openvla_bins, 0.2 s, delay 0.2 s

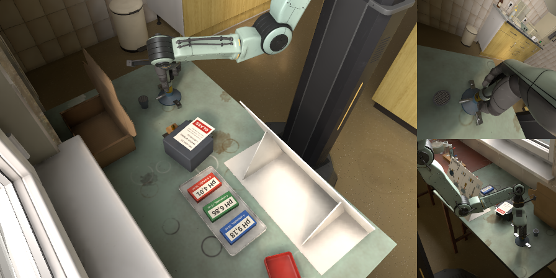R -149 -208 1121, 0 59 80, 4 -80 59, 41, tips 19 26 148, 30 86 150, 8 86 150, -14 48 79. Camera 855, 0 -60 -80

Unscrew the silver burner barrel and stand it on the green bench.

128 128 127 127 128 127 44 128 133 128 128 123 128 128 122 128 128 128 128
